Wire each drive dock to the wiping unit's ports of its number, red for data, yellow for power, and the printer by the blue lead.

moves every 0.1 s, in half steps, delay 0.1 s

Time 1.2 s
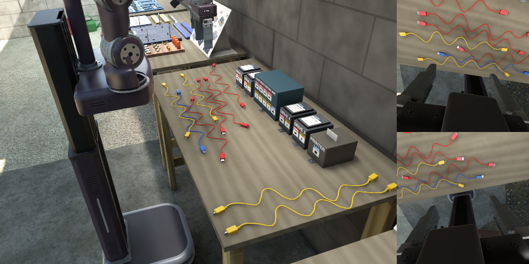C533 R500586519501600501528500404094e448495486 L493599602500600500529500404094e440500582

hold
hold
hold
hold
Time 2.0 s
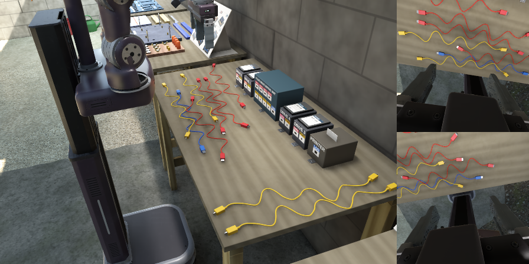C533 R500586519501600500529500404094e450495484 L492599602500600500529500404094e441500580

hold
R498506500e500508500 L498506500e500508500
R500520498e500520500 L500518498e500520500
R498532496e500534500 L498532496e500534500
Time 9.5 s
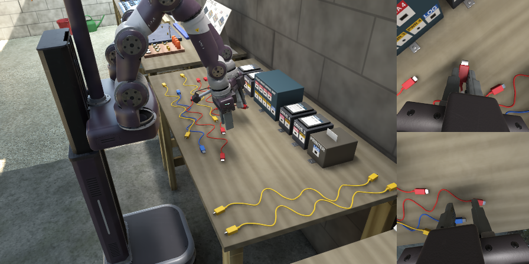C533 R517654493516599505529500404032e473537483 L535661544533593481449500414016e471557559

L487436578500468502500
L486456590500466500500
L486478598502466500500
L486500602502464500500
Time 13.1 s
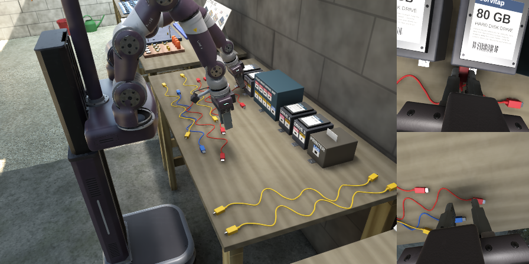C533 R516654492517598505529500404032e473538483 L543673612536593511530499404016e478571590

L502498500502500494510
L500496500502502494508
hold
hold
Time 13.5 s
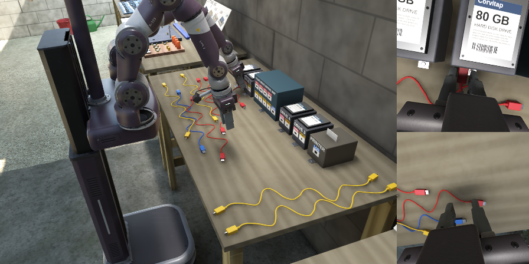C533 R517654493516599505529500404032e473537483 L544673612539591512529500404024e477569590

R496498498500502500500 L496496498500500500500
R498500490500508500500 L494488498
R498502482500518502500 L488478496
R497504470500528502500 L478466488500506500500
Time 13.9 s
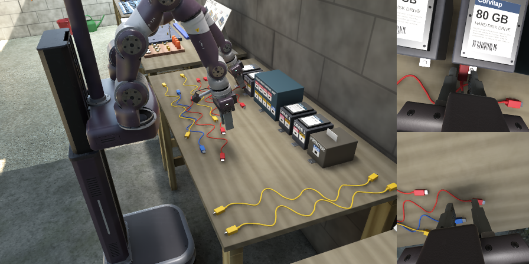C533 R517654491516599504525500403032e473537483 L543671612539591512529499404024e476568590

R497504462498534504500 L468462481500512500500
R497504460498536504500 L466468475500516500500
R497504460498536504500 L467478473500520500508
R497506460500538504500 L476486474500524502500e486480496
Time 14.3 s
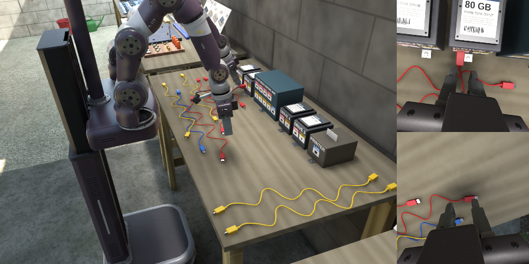C533 R517655484514599500500500400032e474538480 L537665607540591508520500402025e471560588

R497506462500538504500 L484492476500526502500e490488496
R499504462500536504500 L492498480500524502500e496498500
R497504460500538504500 L496500482500524502500
R497504462500538502500 L500498484500524502500
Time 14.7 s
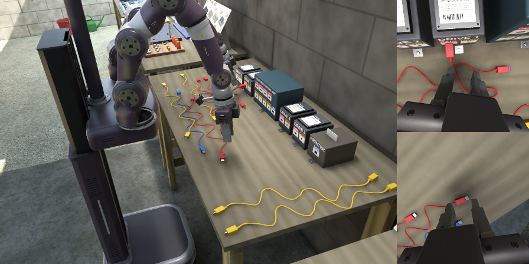C533 R516657475510599498472501404032e476539477 L534664603540592501502500400032e468558587

R497506462498536502500 L502500484500524502500
R497504460500536502500 L502502484500524502500
R497504460500538502500 L504502484500524502500
R495504462500538500500 L504502484500524502500
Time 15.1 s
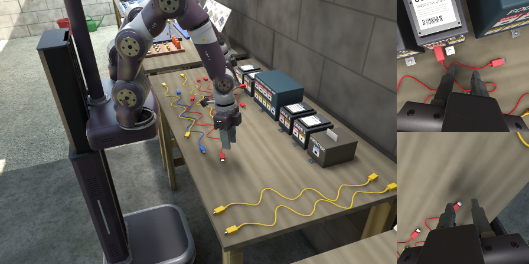C533 R516658467507600496447500415032e478540473 L535664599538592495484501401032e469559587

R495506462498538500500 L504500484500524502500
R497504462498536500500 L504500486500524502500
R497504462500536500500 L504500486500524502500
R497504460500538500500 L504500484500524502500
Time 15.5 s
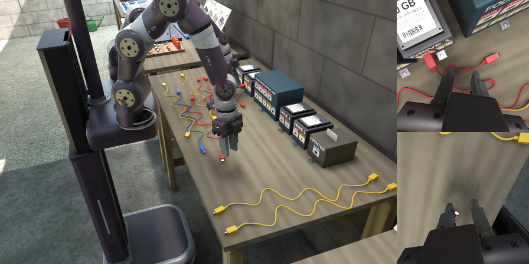C533 R516660458505600494425500434032e479541469 L536664596535593488466500406032e470560587

R497504460498538500500 L504498484500524502500
R497504462498538500500 L504498486500524502500
R497504462498536500500 L504498486500524500500
R497504460498536500500 L504500484500524500500
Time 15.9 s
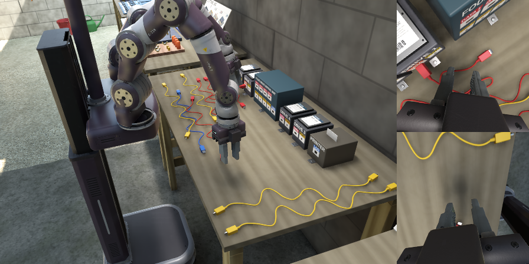C533 R515661450503600493409500458032e480543464 L537665593530594482450500414032e472562587

R497504462498538500500 L504498484502522502500
R497506462498538498500 L504498486502524502500
R497506462496536498500 L504500486502524502500
R497504462496536500500 L504502486500524502500
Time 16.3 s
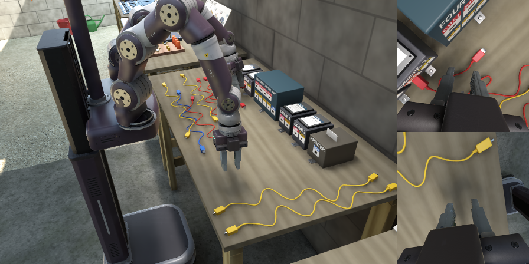C533 R515663441501600491401500485032e482545460 L538665589526594478435500424032e474564587

R497504462496538500500 L504502486500524500500
R497504462496538498500 L504502486502524500500
R497504460494538498500 L502502486502524502500
R497504460494536500500 L502504486502522502500
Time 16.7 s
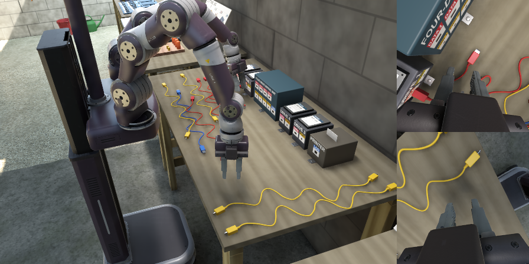C533 R515664433499599489401501514032e483547456 L540665586521595475422501437032e476566586

R497504462494536500500 L504506486500522500500
R497504462492536500500 L504508486500524500500
R497504462490536500500 L504508486502524500500
R497504462490536500500 L504508486502524502500
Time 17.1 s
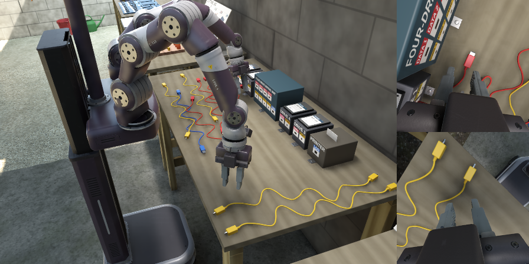C533 R515665424495599485408501540032e484550452 L541667583515595473412500452032e478570585

R497504462490536500500 L504506486502522502500
R497504462488536502500 L502506488502520500500
R497504462488536504500 L502504490500516500500
R497504464488536504500 L500504494500510500500
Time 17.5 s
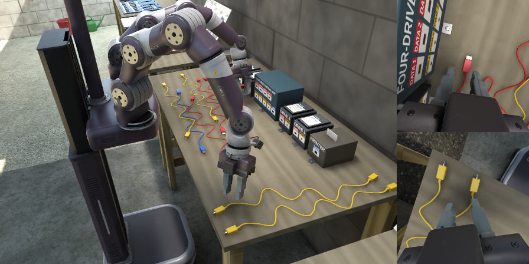C533 R515667415489597480423504563032e486554448 L542669579510596472406500466032e481573583

R497504464488534504500 L500502498500506500500
R495504464488534504500 L498500500500504500500
R495504464488534506500
R495502466490534506500
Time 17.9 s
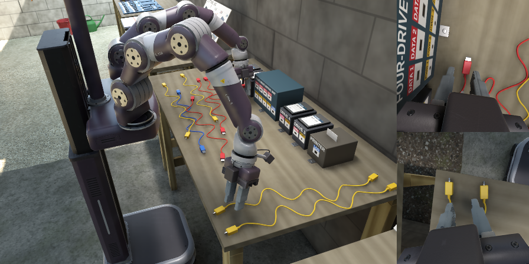C533 R514668407479595476442508581032e489559445 L542670579508596472404500471032e482575583

R495502468492530506500
R496502476494524506500
R498500486494516504500
R498498494
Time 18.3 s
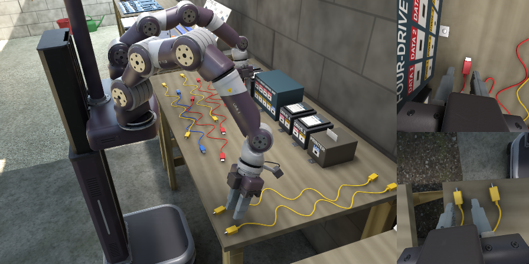C533 R513669401470593477460509591032e492564441 L542670579508596472404500471032e482575583

hold
hold
hold
R498510490 L494514496
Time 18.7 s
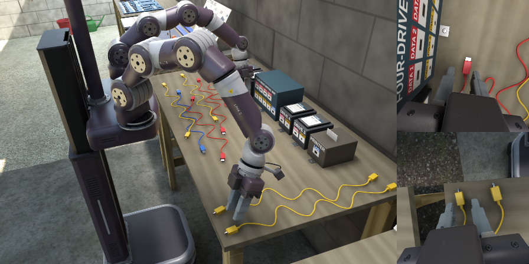C533 R513669400469592476461510592032e492565440 L542670579508596472404500471032e482575583

R496524480500498500500 L488530492500502498500
R494534480 L488538490
R494536484 L490538492500502500500
R496530492500498498500 L492532496
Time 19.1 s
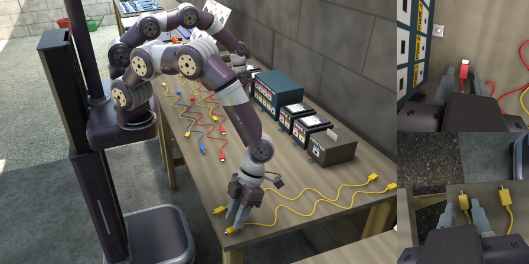C533 R513675397469592477460510591032e493569438 L540676577508596472404500472032e482577583

R498524498500498498492 L496524500500500500492
R498514502 L496514502
L498506502
hold
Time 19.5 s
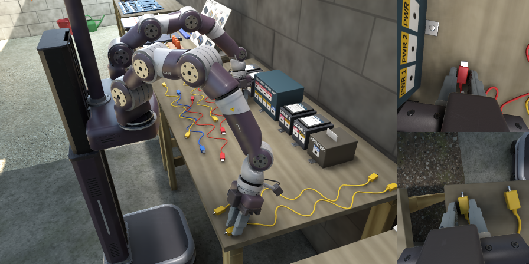C533 R513680396470592476460510591024e494573436 L540681577508596472404500472024e484581583

hold
R498498500498500500476 L498498502500500498476
hold
R496500502500500500500 L498498500500500500500
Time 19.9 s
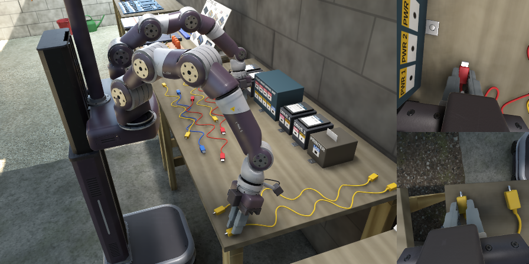C533 R513680396470592476460511591016e495573436 L540681577509596472404501472016e484581583

hold
hold
hold
R496476502 L496486504500498500500
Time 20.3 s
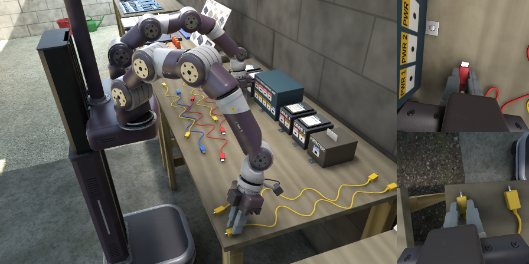C533 R513680396470592476460511591016e495573436 L540681577508596472404500472016e484581583

R492452500502498498500 L494474508500494500500
R474434492508490492500 L492458514500490500500
R452432487516484486500 L488448520500486500500
R438436485520478484500 L486440524500480500500
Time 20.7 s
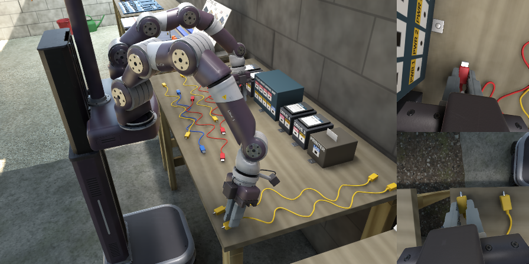C533 R510670395475594478455509589016e490566437 L540675579510596473406500466016e482577583

R436444483520476486500 L486440526500478500500
R438448481520472486500 L489444528500476500500
R438450483520470488500 L489448530500476500500
R440450483516468490500 L487450530500476500500
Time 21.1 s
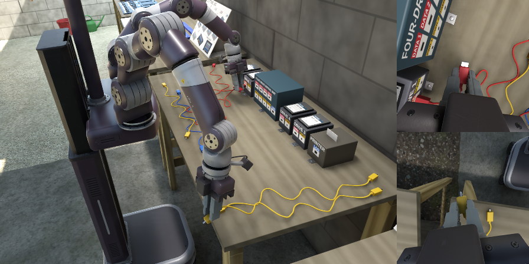C533 R496658391490599488439503579016e474552435 L537663584515596475413501451016e476566585

R440450485514466492500 L485452530500476502500
R442452485510466496500 L487458528500476502500
R448454487508464496500 L489464530500476500500
R458460489506462496500 L487474530500478500500
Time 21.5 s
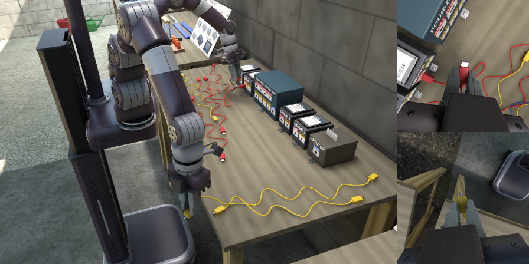C533 R483648387497600496421500562016e462545435 L534653591519596478423500436016e470559586

R468464493506462498500 L487480530500476500500
R484472498504464500500 L487486530500476500500
R498480500502464500500 L487492528500476500500
R512488504500462500500 L487496530500476500500
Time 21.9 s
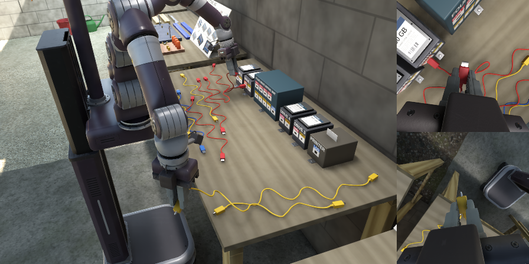C533 R478641386499600499407500538016e456542437 L532650597523596481436500423016e467555588

R522492508500462500500 L485502530500476500500
R528496511500462500500 L487506530502476500500
R534500513498462498500 L487506530502476500500
R536502515498464498500 L487508530500476500500
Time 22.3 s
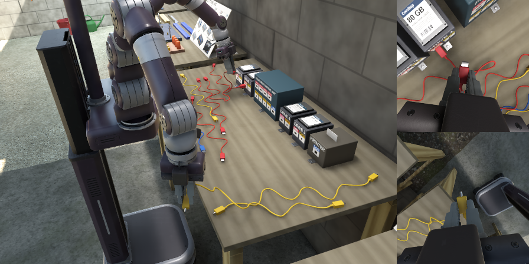C533 R484640388499600498400499510016e458541438 L530650603526596486451501413016e464554590

R532502519498464498500 L487508528500476500500
R528502523496464498500 L485510530500476500500
R527502528494462498500 L485512530500476500500
R523502534494464498500 L485516530500476500500
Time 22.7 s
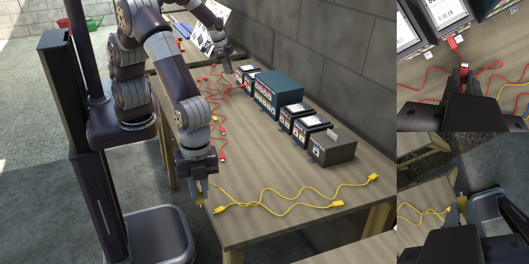C533 R491641392501600496402500483016e461541440 L527653610528596491468500405016e463554592

R519502540494464498500 L485516530502476500500
R515502546494464496500 L485518530502476500500
R515504556494464496500 L487520530500476500500
R519504574494464494500 L487522530500476500500
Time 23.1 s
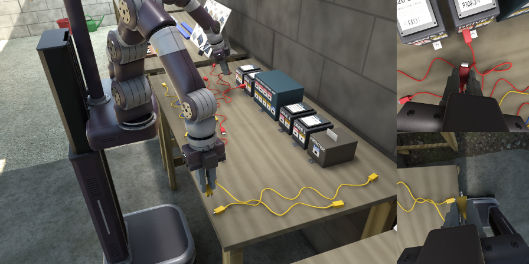C533 R496642401504600491410500456016e462539446 L525657616529596496486501401016e463555594

R524504590494466494500 L487522530500476500500
R526504600496470496500 L487524528500476500500
R528504604498474496500 L491526530502476500500
R530504603498476496500 L497526532502476500500
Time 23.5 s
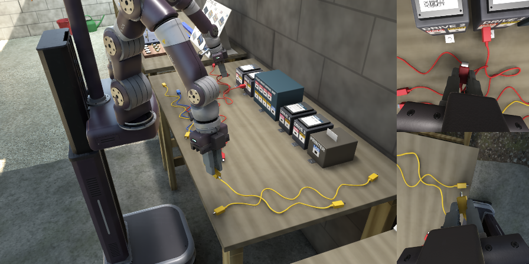C533 R502643420509599487423499436016e461536456 L523662622529596501504500400016e463558597

R528504602498478496500 L503526532500478498500
R528502602500480496500 L513524532500480498500
R530502603500480496500 L519524532502482500500
R530502603500482496500 L523522528502484500500
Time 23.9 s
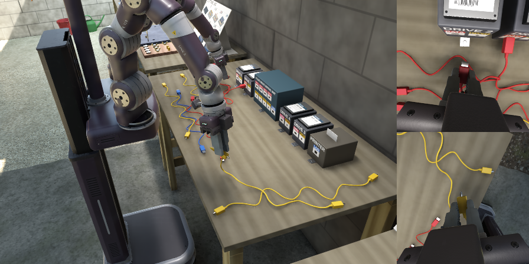C533 R509644442514598487435499424016e460535466 L525668629528596506520500402016e466563601

R530504603500482496500 L524520526500488500500
R530504603500482496500 L518514520500490498500
R530504601500482496500 L510508512
R530504603502480496500 L504502506502496500500
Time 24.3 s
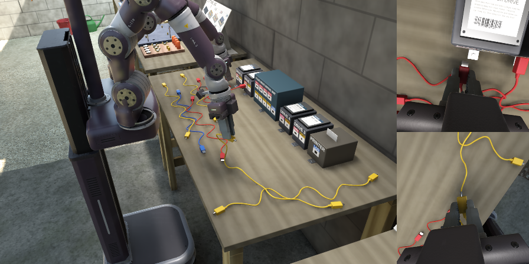C533 R517645465518597487446499416016e462535474 L529673634528596508529500404016e470570603

R530506603502480496500
R532508603500480496500 L500496500500500500500
R532510603500480494500
R532512603502480494500 L498498500
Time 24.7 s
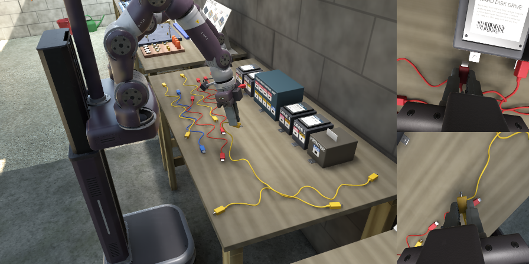C533 R523647487523597489459499409016e466538482 L530673635527596509529501404016e470570603

R532514601502480494500
R532516601500478494500 L498498498
R530520601500476494500
R530524601502476494500
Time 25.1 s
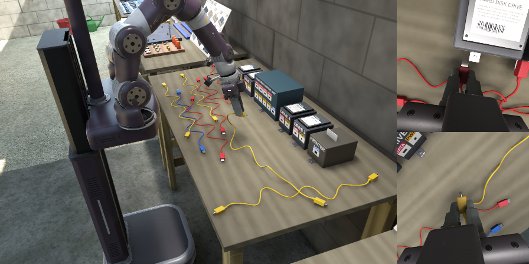C533 R531650509528596492475499403016e472542492 L530673635528596509529501404016e470570603

R532528601502476494500
R532530597502474494500
R530534597502474494500
R532534597502474492500
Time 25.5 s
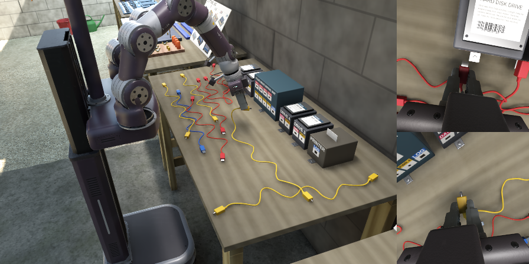C533 R537657531533595497494499400016e479550504 L530673635528596509529501404016e470570603

R532532593502474492500
R531532579502474494500
R531530567504478496500
R535530557504478498500
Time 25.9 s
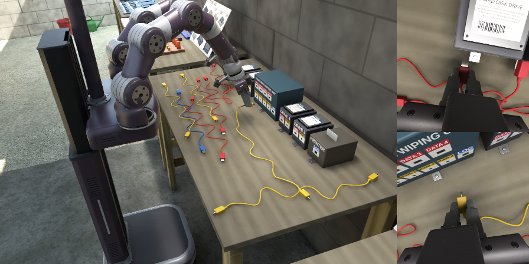C533 R544664550536593504513499401016e484561515 L530673635528596509529500404016e470570603

R539530549502478498500
R535528537502482498500
R526520526502486498500
R516510512
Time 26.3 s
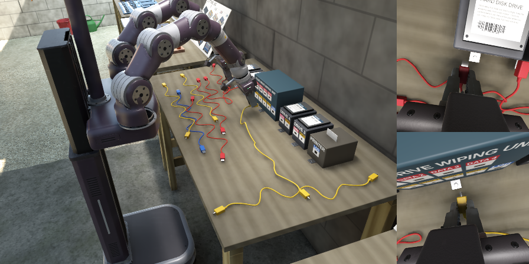C533 R551671560536593510527500404016e490571520 L530673635527596509529500404016e470570603

R506502502
hold
hold
hold
hold
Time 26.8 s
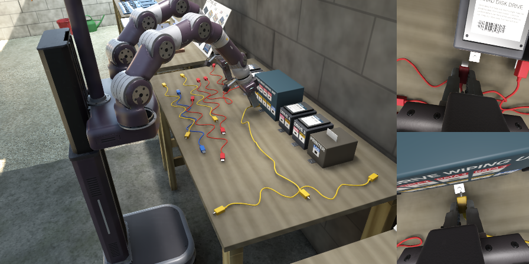C533 R553672561536593511529500404016e491573521 L530673635527596509529500404016e470570603

R500498496
R500498494 L500496496
hold
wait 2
R508498502500498500500 L508500500498500500500
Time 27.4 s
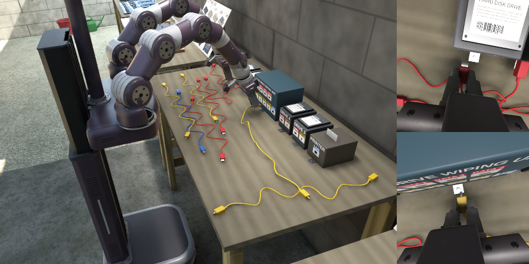C533 R553672561536593511529500404016e491573521 L530673635527596509529500404016e470570603

R518498508500496500500 L518500504496498502500
R522498510502496498500 L520498506
R518500506 L518498504
R516498504 L516496504
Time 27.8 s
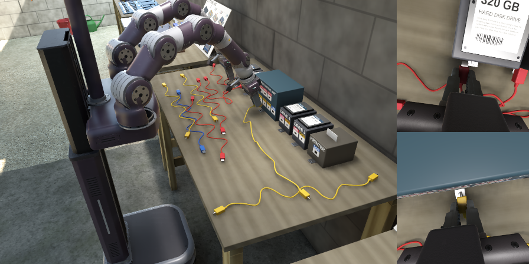C533 R556672562536593512531500405016e493575521 L533673636526596507530499405016e472573604

R518496504 L514496504502500498500
R528496507502500496500 L524496506502500494500
R540498511504500492500 L534496509504500492500
R546500513504500490500 L540496511504500492500
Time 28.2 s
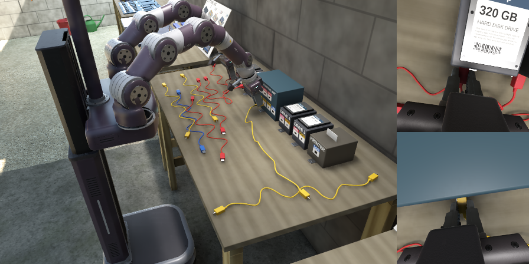C533 R558671563535593511531500405016e495578522 L535673636526596507530498405016e473576604

R552498515506500488500 L546496515504500490500
R550498515506500488500 L546496515
L544496513506500488500
hold
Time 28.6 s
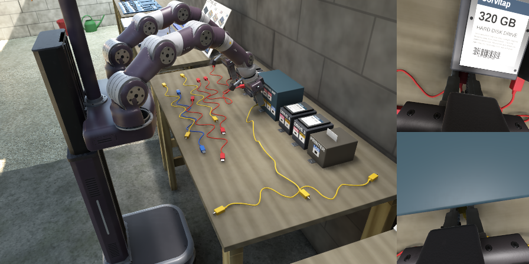C533 R559671563536593511531500405016e496581522 L536673637527596506530498405016e475579605

hold
R532498507 L528496507
R520498504 L516496504
R510498500 L508496500
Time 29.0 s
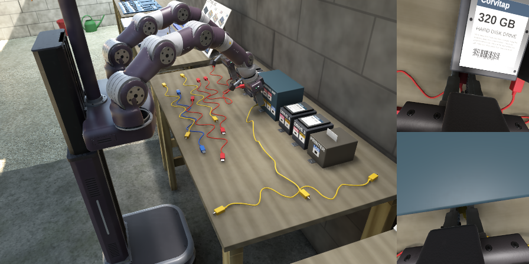C533 R559672563536593511531500405016e496580522 L536673637528596507530498405016e475579605

R504498498504498492510 L502496498504500494510
R502496496502498494509 L502496498502500496508
R498500494
hold
